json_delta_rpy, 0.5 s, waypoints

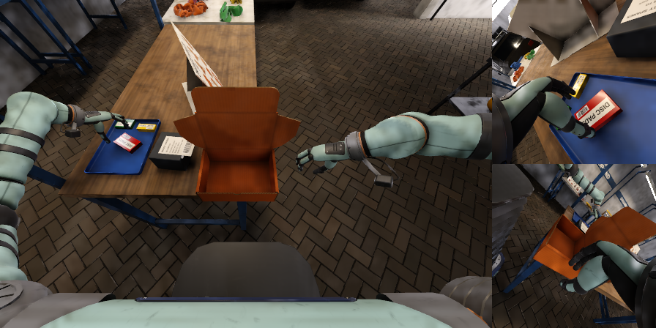R 366 -175 936, 3 13 -99, 25 96 14, 29, tips 13 18 104, 18 60 105, 4 60 105. L 557 479 873, 0 0 -100, -88 48 1, 70, tips 13 2 105, 18 -80 105, 3 -81 105. Base. Head 0 50. Camera 142 0 1335, 52 0 -86, 0 -100 0

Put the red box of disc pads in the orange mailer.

{"right": {"position": {"x": 0.1, "y": 0.1, "z": 0.0}, "thumb": {"thumb_x": -0.5, "thumb_y": -0.4, "thumb_z": 0.2}, "index": {"index_x": -0.5, "index_y": 0.9, "index_z": 0.0}, "middle": {"middle_x": 0.0, "middle_y": 0.1, "middle_z": 0.0}}, "left": {"position": {"x": -1.0, "y": -4.8, "z": -54.5}, "rotation": {"roll": 0.0, "pitch": -0.4, "yaw": -2.0}, "thumb": {"thumb_x": 0.0, "thumb_y": -0.1, "thumb_z": 0.0}, "index": {"index_x": 0.0, "index_y": -0.2, "index_z": 0.0}, "middle": {"middle_x": 0.0, "middle_y": -0.2, "middle_z": 0.0}}, "base": {"forward": 0.1, "left": 0.1, "turn_left": 0.0}}
